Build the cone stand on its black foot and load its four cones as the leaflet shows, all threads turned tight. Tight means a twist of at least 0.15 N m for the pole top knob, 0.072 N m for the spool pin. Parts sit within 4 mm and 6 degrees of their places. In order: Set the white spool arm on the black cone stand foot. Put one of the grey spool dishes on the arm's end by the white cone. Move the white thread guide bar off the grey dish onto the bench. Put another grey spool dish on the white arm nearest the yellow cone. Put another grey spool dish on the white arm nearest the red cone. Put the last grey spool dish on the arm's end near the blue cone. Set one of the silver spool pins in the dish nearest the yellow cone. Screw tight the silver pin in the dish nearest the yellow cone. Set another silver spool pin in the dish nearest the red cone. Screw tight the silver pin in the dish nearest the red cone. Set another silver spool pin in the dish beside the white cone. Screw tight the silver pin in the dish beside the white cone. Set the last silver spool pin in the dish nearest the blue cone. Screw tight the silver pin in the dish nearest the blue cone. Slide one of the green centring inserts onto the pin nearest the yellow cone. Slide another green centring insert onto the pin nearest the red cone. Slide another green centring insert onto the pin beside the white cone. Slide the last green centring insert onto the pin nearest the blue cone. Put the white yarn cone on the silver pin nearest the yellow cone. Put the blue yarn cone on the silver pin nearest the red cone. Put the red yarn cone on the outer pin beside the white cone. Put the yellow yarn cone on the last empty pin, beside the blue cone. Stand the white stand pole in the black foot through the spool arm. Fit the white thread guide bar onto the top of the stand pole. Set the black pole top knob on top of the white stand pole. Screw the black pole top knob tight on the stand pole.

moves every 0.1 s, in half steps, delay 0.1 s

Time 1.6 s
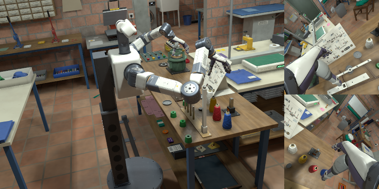C526 R602660635500600501598500521096t515488623i521606624m504606625r487607622l472604602e548657566 L558658738500600500402500478096t515512623i521394624m504394625r487393622l472396602e490640797

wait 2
Li501500500r500511501l500502501
Li502500500m501500500r500542494l502524507
Lm502500500r502564467l506554496
Li502500500r503553448l507562468
Lr502525453l504539454
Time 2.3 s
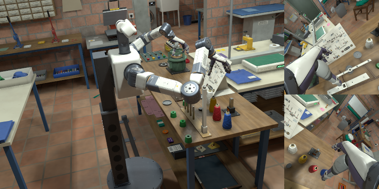C526 R602660635500600501598500521096t515488623i521606624m504606625r487607622l472604602e548657566 L558658738500600500402500478096t515512623i523395624m505394625r488435615l474421609e490640797

Lr501504475l502513465
Ll501500485
Lr500499497l501500497
R500496500 L500496500r500500498l501500498
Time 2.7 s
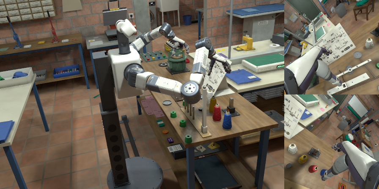C526 R602660635500600501598500521096t515488623i521606624m504606625r487607622l472604602e548657566 L558657738500600500402500478096t515512623i524395624m506394625r490460568l479461564e490640797

R500486500e500486500 L500486500l500500498e500486500
R500472500e500472500 L500472500r500500499e500470500
R500458500e500456500 L500456500l500500498e500456500
R498448500e502450502 L498446500e502452500
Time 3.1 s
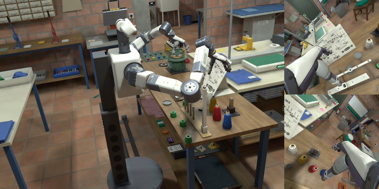C526 R602656635500600501598500521096t515488623i521606624m504606625r487607622l472604602e549652566 L558654738500600500402500478096t515512623i524395624m506394625r490460566l479461562e490635797

R500446500e502450502 L500446500l500500498e502452500
R500450500e502452502 L500450500e502454500
R500456500e500456502 L500456500e500456500
R500456500e500456500 L500456500e500456500
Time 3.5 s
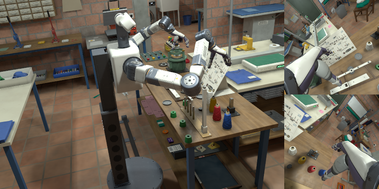C526 R602646635500600501598500521096t515488623i521606624m504606625r487607622l472604602e549643566 L558643738500600500402500478096t515512623i524395624m506394625r490460566l478461560e491626797

R500454500e500456500 L500456500e500456500
R500458500e500458500 L500460500e500458500
R500458500e500458500 L500460500e500458500
R500456500e500456500 L500458500e500456500
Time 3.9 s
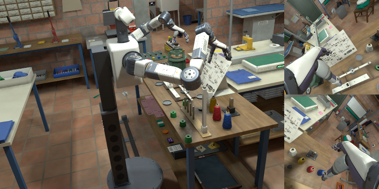C526 R602637635500600501598500521096t515488623i521606624m504606625r487607622l472604602e549634566 L558635738500600500402500478096t515512623i524395624m506394625r490460566l478461559e491618797

R500454500e500454500 L500454500e500454500
R500456500e500456500 L500456500e500454500
R500458500e500456500 L500456500e500456500
R500462500e498458498 L500462500e498458500
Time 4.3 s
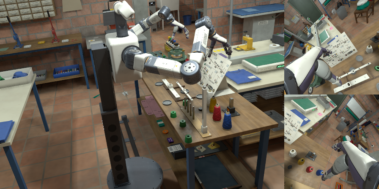C526 R602628635500600501598500521096t515488623i521606624m504606625r487607622l472604602e549625566 L558626738500600500402500478096t515512623i524395624m506394625r490460566l478461559e491609797

R500474500e497468496 L500474500e496466503
Re498484498 L500488500
hold
hold
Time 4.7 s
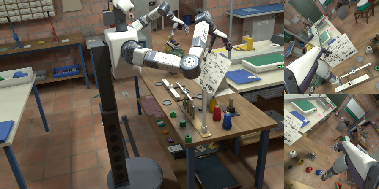C526 R602624635500600501598500521096t515488623i521606624m504606625r487607622l472604602e548621566 L558622738500600500402500478096t515512623i524395624m506394625r490460566l478461559e490604797

hold
hold
hold
B500495497
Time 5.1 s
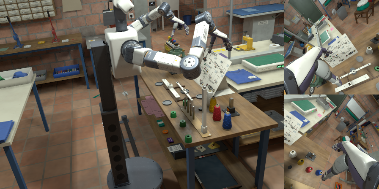C526 R602624635500600501598500521096t515488623i521606624m504606625r487607622l472604602e548621566 L558622738500600500402500478096t515512623i524395624m506394625r490460566l478461559e490604797

B500483488
B500467477
B501453467
B502443460
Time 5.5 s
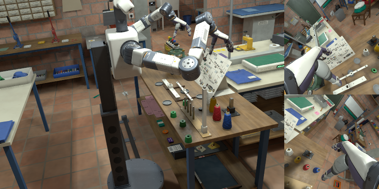C526 R602624617500600500599500516096t515488623i521606624m504606625r487607622l472604602e545621549 L564622723500600499401500484096t515512623i524395624m506394625r490460566l478461559e500604784

B503441458
B505446461
B506456468
B504471479
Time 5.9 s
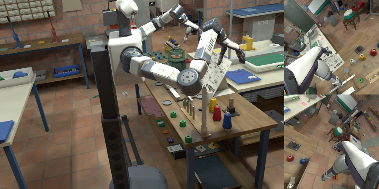C526 R603624575500600501600500505096t515488623i521606624m504606625r487607622l472604602e538621518 L577621684500600501400500495096t515512623i524395624m506394625r490460566l478461559e520604756

B502487491
hold
hold
hold
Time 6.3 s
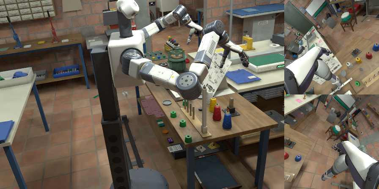C526 R602624571500600501600500503096t515488623i521606624m504606625r487607622l472604602e537621513 L578622681500600500400500496096t515512623i524395624m506394625r490460566l478461559e522604751

hold
hold
hold
hold
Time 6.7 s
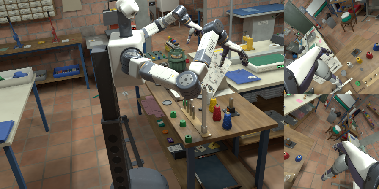C526 R602624571500600501600500503096t515488623i521606624m504606625r487607622l472604602e537621513 L578622680500600500400500496096t515512623i524395624m506394625r490460566l478461559e522604752

hold
hold
hold
R485500485500502500500
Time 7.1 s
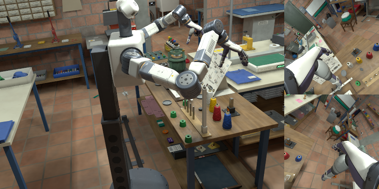C526 R602624572500600501600500503096t515488623i521606624m504606625r487607622l472604602e538621513 L578622681500600500400500496096t515512623i524395624m506394625r490460566l478461559e522604752

R468500469500506500500
R446500451500510500500
R434500443500510500500
R423500435500512500500
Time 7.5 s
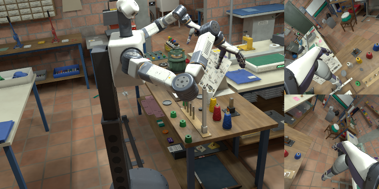C526 R594624563500600500600500498096t515488623i521606624m504606625r487607622l472604602e530621506 L578622681500600500400500496096t515512623i524395624m506394625r490460566l478461559e522604752

R420500430500512500500
R419500428500514502500
R419500428500514502500
R420500430500512502500
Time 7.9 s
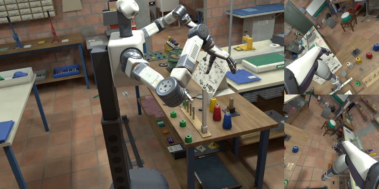C526 R578624550501600501599500489096t515488623i521606624m504606625r487607622l472604602e511618494 L578622681500600500400500496096t515512623i524395624m506394625r490460566l478461559e522604752

R418500430500512502500
R418500430500512500500
R420500430498514500500
R424500433498514500500
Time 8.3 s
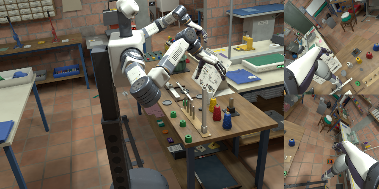C526 R562624536501600500598499481096t515488623i521606624m504606625r487607622l472604602e483608486 L578622681500600500400500496096t515512623i524395624m506394625r490460566l478461559e522604752

R432498440500512502500
R446498453500508502500
R461500465500506500500
R480502479
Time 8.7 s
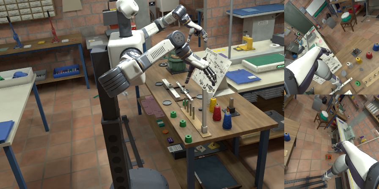C526 R552624527500600500597500475096t515488623i521606624m504606625r487607622l472604602e463598488 L578622681500600500400500496096t515512623i524395624m506394625r490460566l478461559e522604752

hold
hold
hold
hold
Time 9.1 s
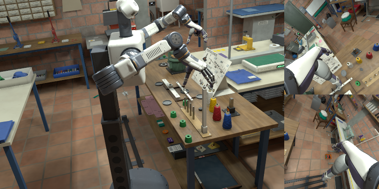C526 R550624525500600500597500474096t515488623i521606624m504606625r487607622l472604602e457596489 L578622681500600500400500496096t515512623i524395624m506394625r490460566l478461559e522604752

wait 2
L500502498500502500500
R500500500 L501504496498504500500
L503506493496506501500e504520499
L503508493496506501500e507528497
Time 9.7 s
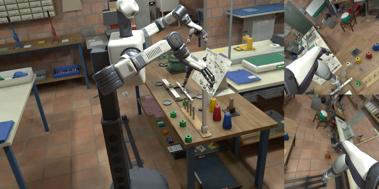C526 R550624525500600500597500474096t515488623i521606624m504606625r487607622l472604602e457596489 L578622681500600500400500498096t515512623i524395624m506394625r490460566l478461559e522604752

L502512491496508501500e507532497
L502514489494508501500e504528499
L502514489492510501500e502532498
L502516489492512501500e502540498
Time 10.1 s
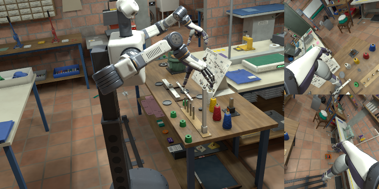C526 R550624525500600500597500474096t515488623i521606624m504606625r487607622l472604602e457596489 L579624679499600496400500503096t515512623i524395624m506394625r490460566l478461559e523610751

L504518491492512500500e501548496
Re502504500 L505520493490512500500e499556496
L505522495487512498500e495560495
L506522497487512498500e493564495
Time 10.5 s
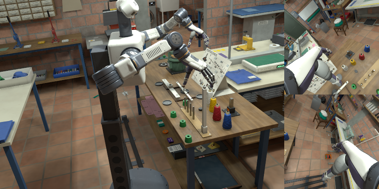C526 R550624525500600500597500474096t515488623i521606624m504606625r487607622l472604602e457596489 L579628677499599490401500512096t515512623i524395624m506394625r490460566l478461559e523622750

L506524501487510498500e489566494
L505528507486508499500e482568493
L505530515486506499500e475572495
L504534522486506499500e470572493
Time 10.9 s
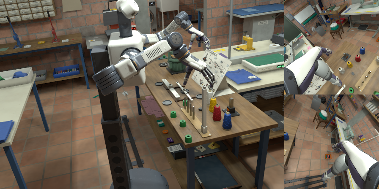C526 R550624525500600500597500474096t515488623i521606624m504606625r487607622l472604602e457596489 L581632676499598482402502518096t515512623i524395624m506394625r490460566l478461559e521631749

L505536528487504496500e464574493
L504540534487500496500e456572494
L502544542489498496500e450570493
L497548551489496498500e444570492
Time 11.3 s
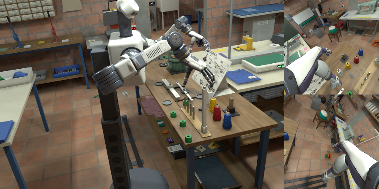C526 R550624525500600500597500474096t515488623i521606624m504606625r487607622l472604602e457596489 L582640682500596472402506519096t515512623i524395624m506394625r490460566l478461559e512649748

L495550560491494498500e437566491
L492554567493490497500e431560493
L487556574497488496500e426554494
L480560579500488498500e421550492
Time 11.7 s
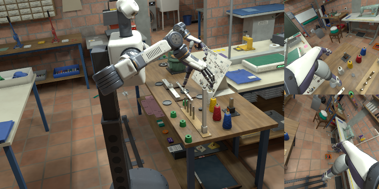C526 R550624525500600500597500474096t515488623i521606624m504606625r487607622l472604602e457596489 L581650694504594466401509514096t515512623i524395624m506394625r490460566l478461559e499661746

L475562584502486500500e419542491
L468562587504484501500e415536492
L460560591506484501500e413528494
L454558592509484502500e413522494
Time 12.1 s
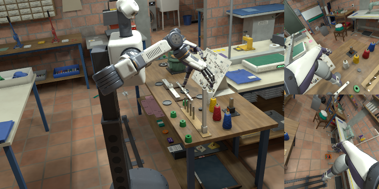C526 R550624525500600500597500474096t515488623i521606624m504606625r487607622l472604602e457596489 L575662711507594468401509505096t515512623i524395624m506394625r490460566l478461559e482669744

L450554593511484504500e415514494
L446550592513484504500
L442546590513484506500
L437542587515486505500
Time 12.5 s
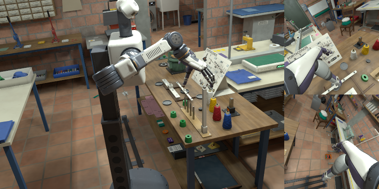C526 R550624525500600500597500474096t515488623i521606624m504606625r487607622l472604602e457596489 L565672729509596475400508494096t515512623i524395624m506394625r490460566l478461559e465671743

L436536583516486507500e428492497
L437530577516488507500e431486499
L440522570516488507500e439484499
L443518564516490507500e444484496
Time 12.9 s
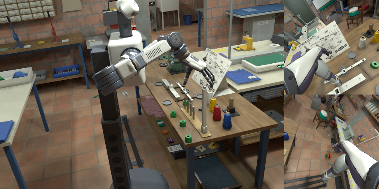C526 R550624525500600500597500474096t515488623i521606624m504606625r487607622l472604602e457596489 L553679746506599485401504486096t515512623i524395624m506394625r490460566l478461559e452669742

L446514557516492507500e450484495
L452510550513494506500e458484496
L459506542511494506500e465486496
L466504535509496504500e471488499
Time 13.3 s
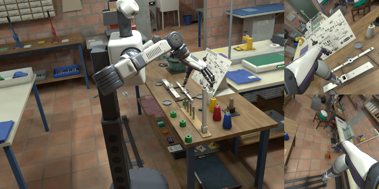C526 R550624525500600500597500474096t515488623i521606624m504606625r487607622l472604602e457596489 L543681756503600494402502481096t515512623i524395624m506394625r490460566l478461559e445667741

L473502528507496505500e478490500
L481502518507498503500
L490502510
hold
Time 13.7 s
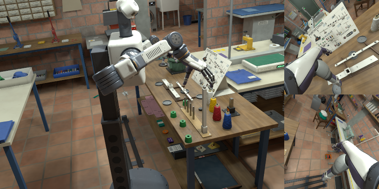C526 R550624525500600500597500474096t515488623i521606624m504606625r487607622l472604602e457596489 L537682762500600499402500479096t515512623i524395624m506394625r490460566l478461559e440665741

hold
hold
L500522500t500494501i500509501m500507500
L500546500t500488501i500515501m500512500
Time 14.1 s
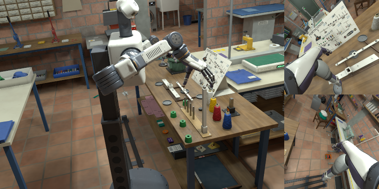C526 R550624525500600500597500474096t515488623i521606624m504606625r487607622l472604602e457596489 L537682762500600500402500479096t515512623i524395624m506394625r490460566l478461559e440665740

L500576500t500488501i500514501m500512500
L500592498t500487500i500511500m500512500
L498608498t500488500i500511500m500512500
L498612500500498500500t500488500i500509500m500512500
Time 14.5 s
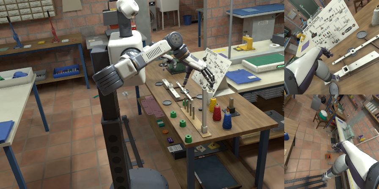C526 R550624525500600500597500474096t515488623i521606624m504606625r487607622l472604602e457596489 L537700762500600500402500479067t515495624i524414626m506411625r490460566l478461559e437670734

L500608500t500494500i500504500m500505500
L500596500t500496500i500502500m500505500
L500578500t500496500i500503500m500502500
L500558500t500498500i500501500
